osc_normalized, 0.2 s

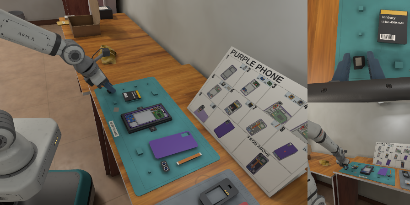R 423 210 25, 48 25 -84, 47 -88 0, 30. Base. Camera 529 -441 513, 9 75 -66, 100 -7 6

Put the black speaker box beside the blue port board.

[0.000, 0.000, 0.000, 0.000, 0.000, 0.000, 0.51, 0.000, 0.000, 0.000]
